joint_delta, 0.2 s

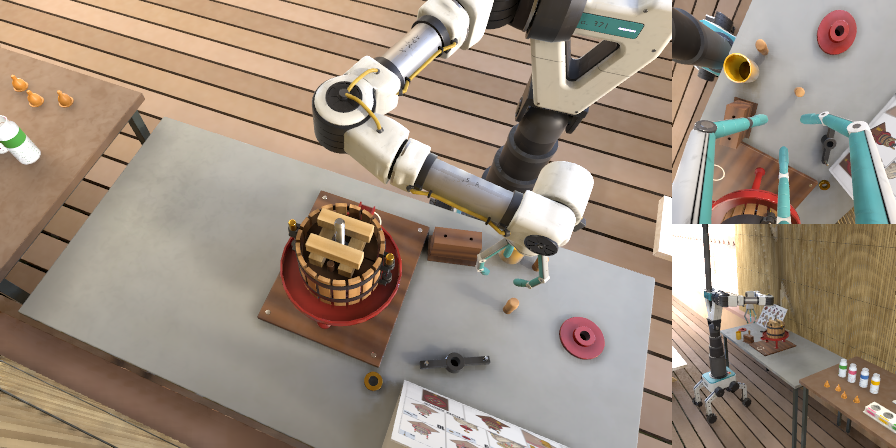R joints 88 31 -93 111 -95 88 -98, 406 -25 173, 0 -1 -100, 100 -3 0, 57, tips 0 -35 199, 30 18 199, -31 17 199. Torso joints 346. Base. Camera 886 -205 1091, -45 -17 -88, -32 95 -2

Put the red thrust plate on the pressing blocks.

R468393491415472479522501t500500500i500500500m500500500 B500500500
